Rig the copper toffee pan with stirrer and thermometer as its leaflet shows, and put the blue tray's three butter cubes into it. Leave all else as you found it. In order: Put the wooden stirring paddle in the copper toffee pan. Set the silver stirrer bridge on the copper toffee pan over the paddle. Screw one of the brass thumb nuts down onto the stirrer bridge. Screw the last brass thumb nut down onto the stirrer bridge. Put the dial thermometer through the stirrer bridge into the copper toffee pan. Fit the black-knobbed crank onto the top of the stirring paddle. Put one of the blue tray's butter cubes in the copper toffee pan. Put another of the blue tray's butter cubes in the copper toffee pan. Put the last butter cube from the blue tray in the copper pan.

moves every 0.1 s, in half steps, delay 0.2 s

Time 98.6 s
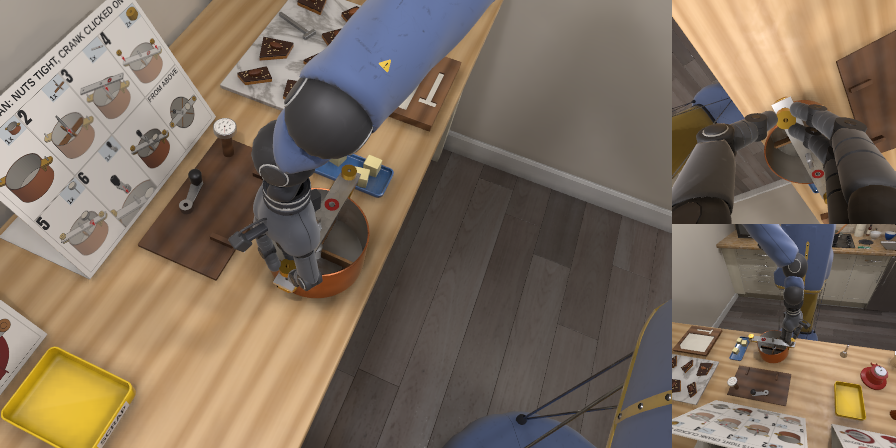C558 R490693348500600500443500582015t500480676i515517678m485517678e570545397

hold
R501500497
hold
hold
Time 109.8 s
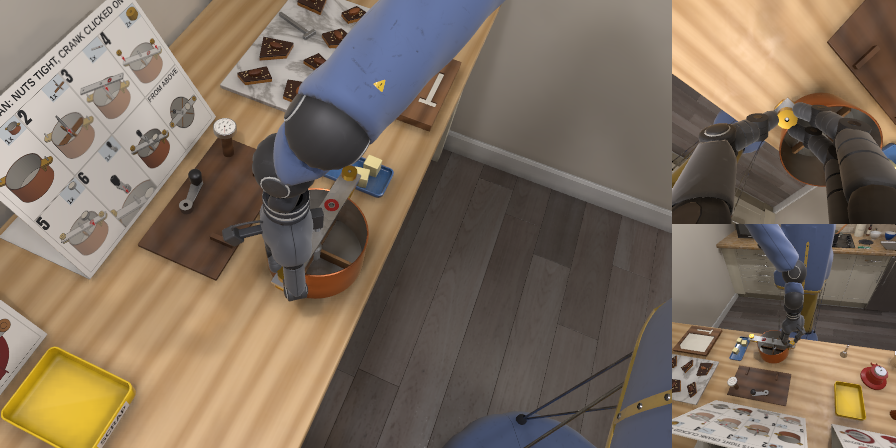C558 R489697347500600499494501600014t500482676i515520677m485516677e569545393

R497498499502600499500i500486495
R499496498502598499500
R499496498500598500500e492534534
R500498500500596500500
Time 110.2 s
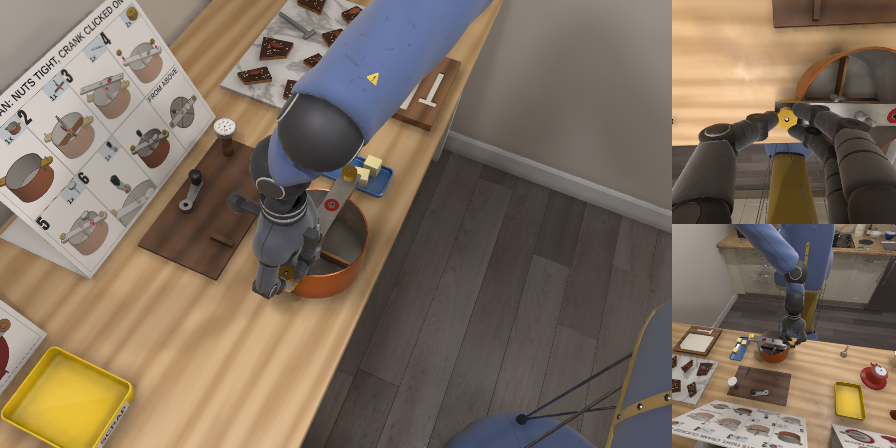C558 R489697347500600500565500576014t500482676i515520678m485516677e567553402

R500496500502596499500
R500498500502598499500e492538527
R500498500502600499500
R502496499500598500500
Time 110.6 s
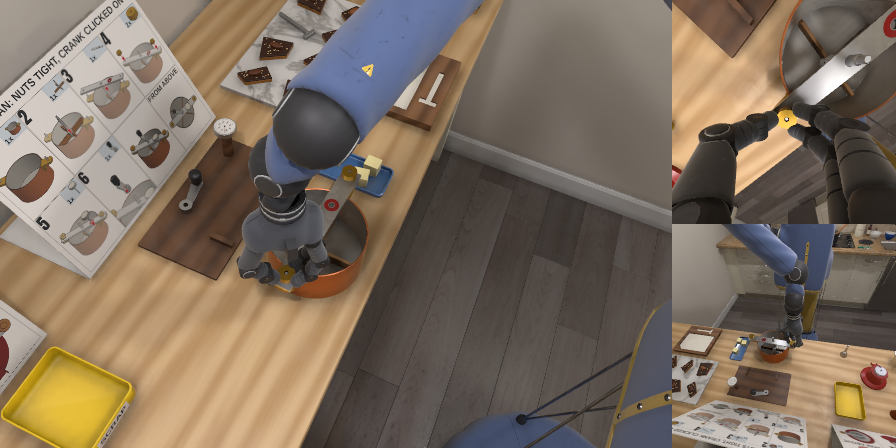C558 R488697348500600500599500511014t500482676i515520678m485516677e566560409

R502496499500598500500e493534525
R503498501501598497500
R504498498501596497500
R504496498500598500500e496534521
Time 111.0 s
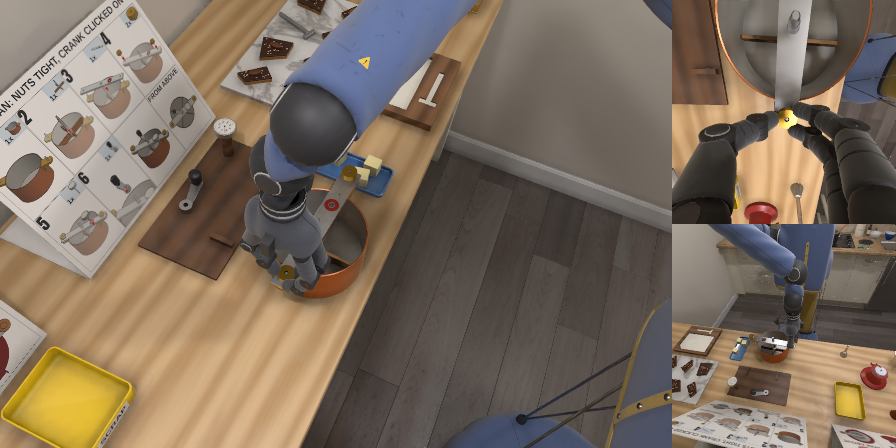C558 R488697348500600500580500440014t500482676i515520678m485516677e565568415

R504496498500598500500
R504496498502598499500
R503496497502596499500e493532514
R503496497500596500500
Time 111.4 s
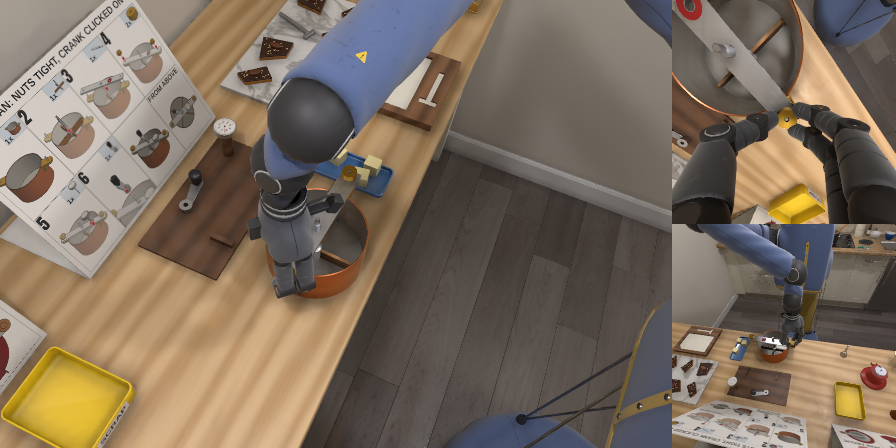C558 R489697349500600500517500401014t500482676i515520678m485516677e564575419

R505496496500594500500e495530515
R503496497499594498500
R502496495500592500500
R502496495502594499500e495526509
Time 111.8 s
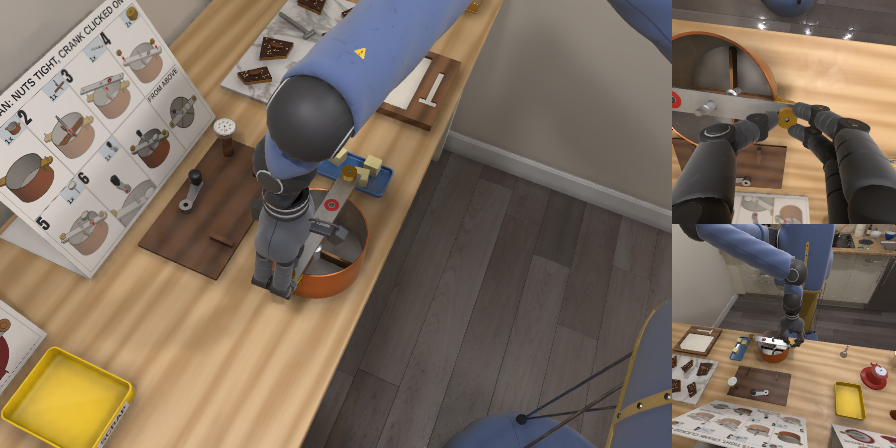C558 R489697349500600500447500415014t500482676i515520678m485516677e564582423

R501496493502594499500
R501496493500588500500e496514502
R500496494500572500500e502484495
R500496494500548500500e503468486
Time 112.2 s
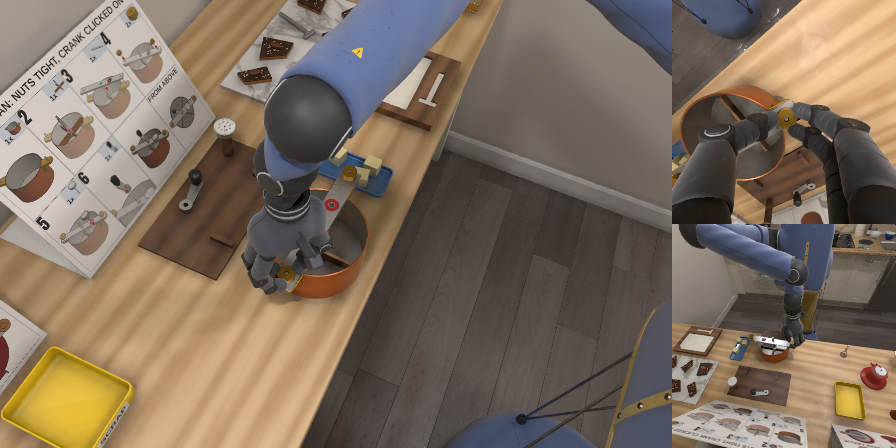C558 R490697349500600500404500471014t500482676i515520677m485516677e563586424

R500496496500524500500
hold
hold
Rt500516494i500489496m500489496
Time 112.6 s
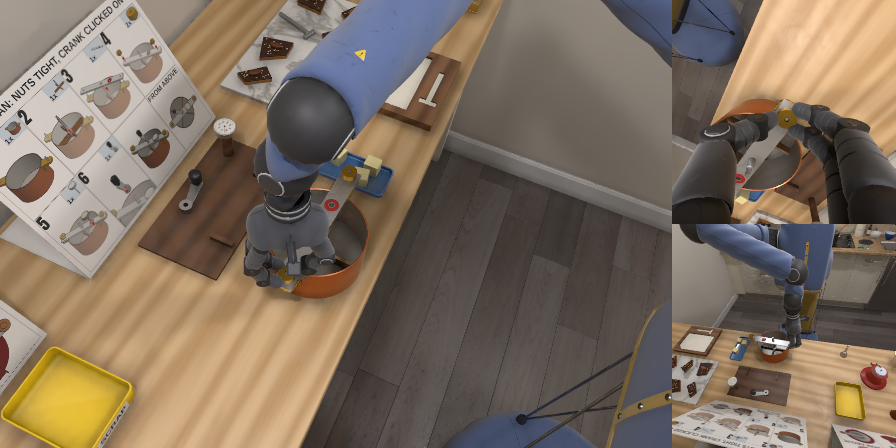C558 R490697349500600500400500493014t500482676i515520677m485516677e563582423

Rt500507498i500495499m500496499e500490494
Rt500499500i500501500m500501500e502480488
Rt500498500i500502500m500502500
Rt500497500i500503500m500503500
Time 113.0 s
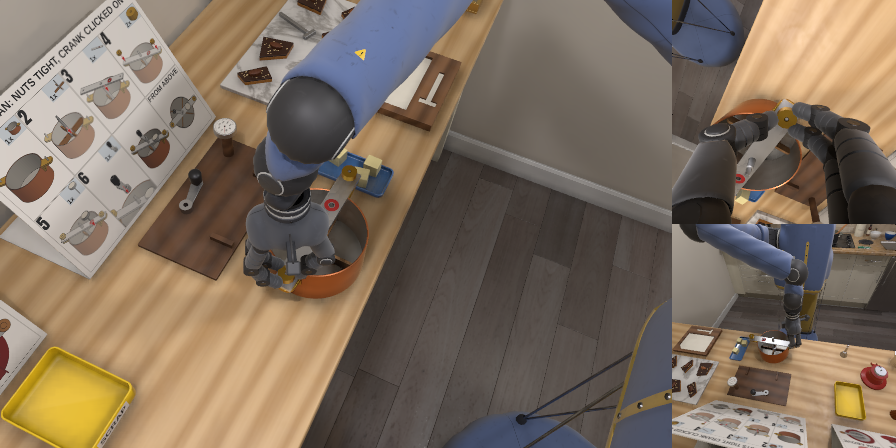C558 R490697349500600500400500493016t500481677i515520678m485517678e564579421

Rt500497500i500504500m500504500
Rt500492500i500508500m500510500
Rt500492500i500505500
Rt500494500
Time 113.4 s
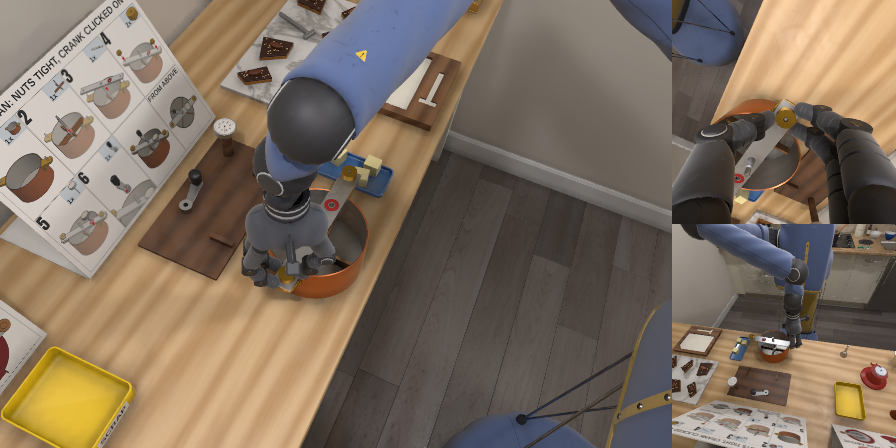C558 R490697349500600500400500493025t500476677i515525678m485522678e564579421

Ri500501500
hold
Re500494496
Re501484491
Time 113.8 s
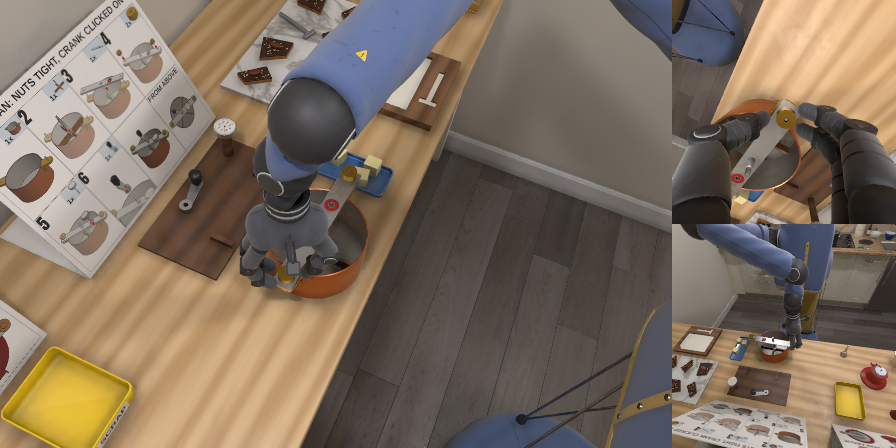C558 R490697348500600500400500493036t500470677i515528678m485528678e564579421

R500496496
R501496497500498500500
R501498497500482500500
R500496500500458500500
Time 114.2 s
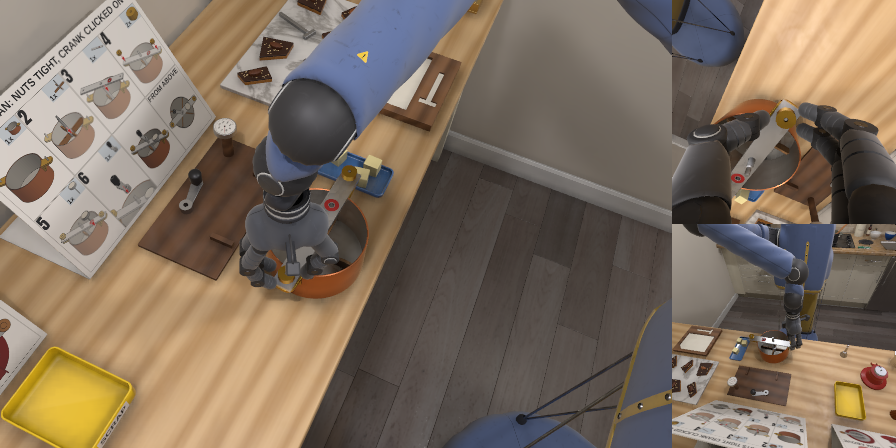C558 R490697348500600500400500492036t500470677i515528678m485528678e564576420

R499496498500434500500e502496499
R499494498501416502500
R499496498501408502500
R499496498500404500500e502474484
